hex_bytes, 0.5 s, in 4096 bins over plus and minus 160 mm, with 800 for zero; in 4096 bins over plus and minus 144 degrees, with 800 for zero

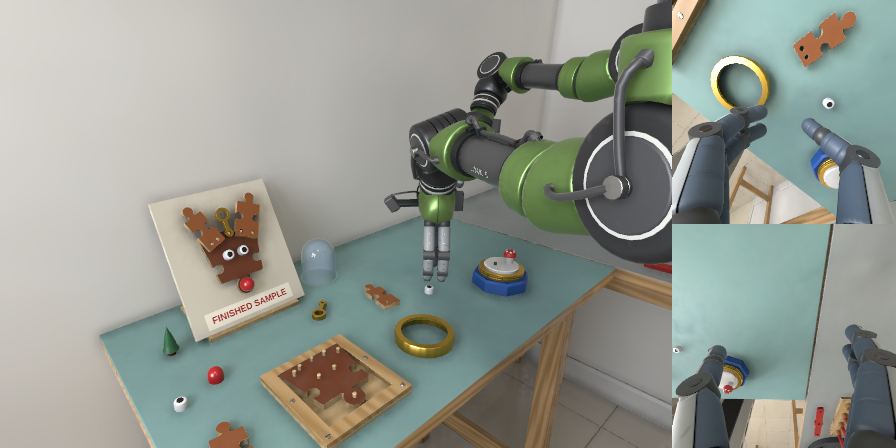R 324 275 993, 0 100 0, 70 0 72, 126, tips 0 -75 146, 12 74 147, -12 74 147. L 157 343 661, 0 100 -5, 16 5 99, 38, tips 0 29 145, 12 -26 146, -12 -26 146. Base. Camera 439, -1 36 93, 100 4 0

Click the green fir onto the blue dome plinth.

800800800800800800000800800800800800800800800800CED3F98417FD7FD7ABB35800800800800800800800800800800800800
